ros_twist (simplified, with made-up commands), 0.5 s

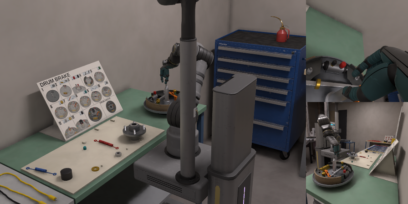R 426 -405 1022, 4 13 -99, 89 -46 -3, 12, tips 13 22 104, 13 57 105, 5 36 63. Base. Camera -655 1144 1689, 55 -74 -38, -81 -59 -3

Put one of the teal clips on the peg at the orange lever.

twist: {linear: {x: 0.112, y: 0.200, z: -0.041}, angular: {x: -0.05, y: 0.01, z: 0.02}}
gripper: {position: 0.013}
thumb: {thumb_x: 0.000, thumb_y: 0.000, thumb_z: 0.000}
index: {index_x: 0.000, index_y: 0.000, index_z: 0.000}
middle: {middle_x: 0.000, middle_y: 0.000, middle_z: 0.000}
cmd_vel: {linear: {x: 0.000, y: 0.000}, angular: {z: 0.000}}
